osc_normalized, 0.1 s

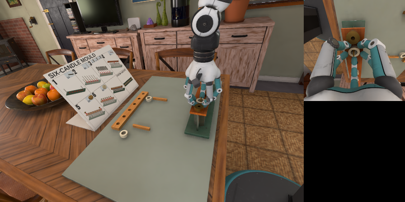R 413 79 138, 0 0 -100, 71 -71 0, 37, tips 0 -27 146, 25 -8 146, 15 20 146, -16 22 146, -25 -8 146. Base. Camera 275 525 455, 52 -64 -56, -82 -56 -12

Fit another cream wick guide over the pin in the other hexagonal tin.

[0.000, 0.000, 0.000, 0.000, 0.000, 0.000, 0.53, 0.000, 0.000, 0.000, 0.000, 0.000, 0.000, 0.000, 0.000, 0.000, 0.006, -0.008, 0.002, 0.000, 0.000, 0.000, 0.000, 0.000, 0.000]
